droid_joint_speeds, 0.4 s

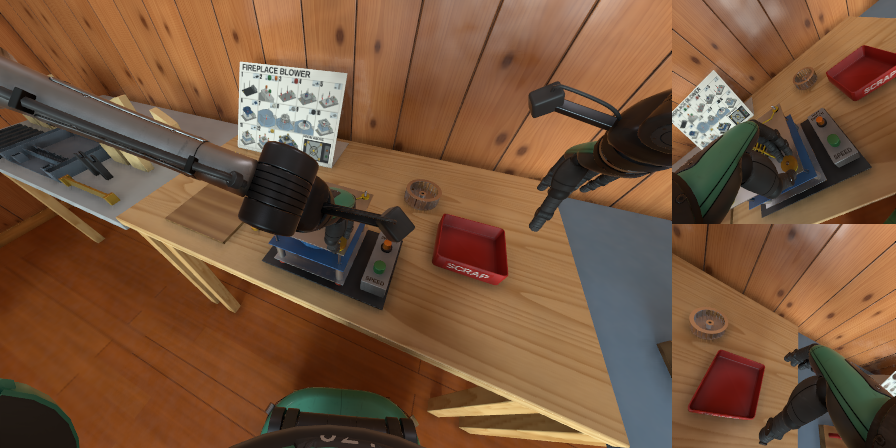R joints 80 81 -60 132 -120 97 -100, 440 -322 221, 0 0 -100, 82 -57 0, 96, tips 15 -12 123, 21 106 124, 4 106 125, -13 107 122, -28 104 102. L joints 135 34 -120 137 64 -60 95, 383 21 167, 1 -1 -100, -96 28 -1, 18, tips 15 -30 124, 24 -64 125, 6 -62 124, -10 -42 56, -22 -42 51. Torso joints 237. Base. Head 4 41. Camera 140 6 486, 66 5 -75, 7 -100 -1

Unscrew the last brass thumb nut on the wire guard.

[0.00, -0.01, 0.00, 0.00, 0.00, 0.01, 0.00, 0.00, 0.000, 0.000, 0.000, 0.000, 0.000, 0.000, 0.000, 0.000, 0.000, 0.000, 0.000, 0.000, 0.000, 0.000, 0.000, -0.14, -0.76, 0.25, -0.54, 0.85, -1.11, 1.72, 0.97, 0.000, 0.000, 0.000, 0.000, 0.000, 0.000, 0.000, 0.000, 0.000, 0.000, 0.000, 0.000, 0.000, 0.000, 0.000, 0.000, 0.000, 0.000, 0.000, 0.00, 0.00]
